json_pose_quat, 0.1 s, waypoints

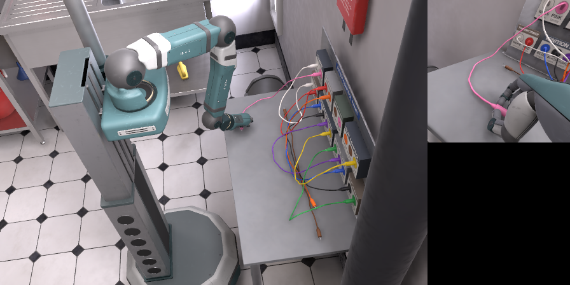R 380 234 5, 0 38 -93, 99 11 5, 2, tips 18 34 106, 18 58 107, 6 44 64. Camera 326 -975 1359, -4 64 -76, 99 -9 -13
{"arm": {"position": [0.380, 0.234, 0.005], "rotation": [0.127, -0.651, -0.734, -0.146], "gripper": 0.002, "thumb": [0.018, 0.034, 0.106], "index": [0.018, 0.058, 0.107], "middle": [0.006, 0.044, 0.064]}}

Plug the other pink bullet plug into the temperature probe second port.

{"arm": {"position": [0.388, 0.195, 0.008], "rotation": [0.015, -0.568, -0.820, -0.070], "gripper": 0.000, "thumb": [0.018, 0.036, 0.104], "index": [0.018, 0.055, 0.106], "middle": [0.006, 0.045, 0.064]}}
